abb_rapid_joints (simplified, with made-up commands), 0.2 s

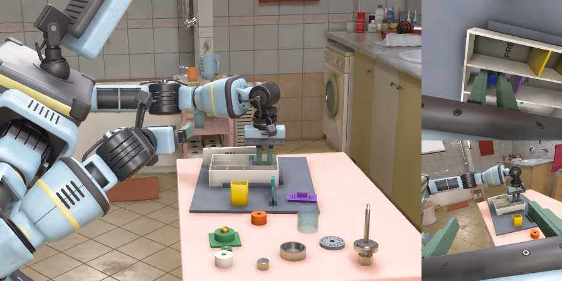R joints -6 67 60 133 -30 53 -55, 351 -285 284, 35 93 -7, 93 -35 9, 110. L joints 114 12 -74 50 -104 97 -67, 661 130 44, 0 0 -100, -97 24 0, 15. Torso joints 368. Base. Camera 286 -1466 603, 13 95 -28, 99 -15 -2
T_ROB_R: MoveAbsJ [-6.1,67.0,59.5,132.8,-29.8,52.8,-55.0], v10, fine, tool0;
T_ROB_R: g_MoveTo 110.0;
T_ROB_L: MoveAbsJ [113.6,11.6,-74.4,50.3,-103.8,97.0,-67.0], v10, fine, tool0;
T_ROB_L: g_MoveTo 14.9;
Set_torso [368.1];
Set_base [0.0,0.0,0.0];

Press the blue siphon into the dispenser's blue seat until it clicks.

T_ROB_R: MoveAbsJ [-6.1,67.0,59.8,132.8,-29.8,52.9,-54.9], v20, fine, tool0;
T_ROB_L: MoveAbsJ [113.8,11.7,-74.5,50.6,-103.5,97.5,-66.7], v10, fine, tool0;
T_ROB_L: g_MoveTo 31.8;
